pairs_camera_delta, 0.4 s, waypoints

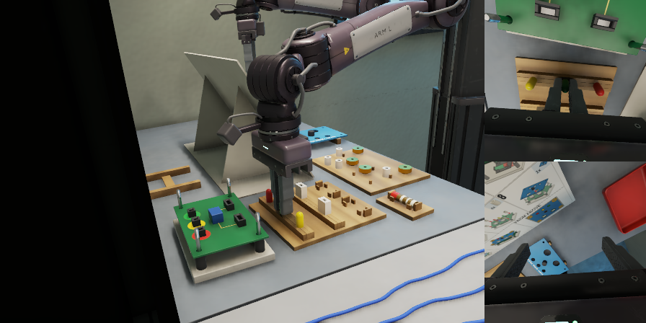R 25 -275 1023, 9 93 36, 10 -37 93, 110. L 69 72 601, 10 93 36, -42 -29 86, 10. Base. Camera 322, -9 -93 -36

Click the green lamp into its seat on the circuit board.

R: position x=+0 y=+0 z=+0 | L: position x=-9 y=-39 z=-16 rotation rx=+0.4 ry=+4.6 rz=+2.3 grip=-10 | base forward=+0 left=+0 turn_left=+0.0
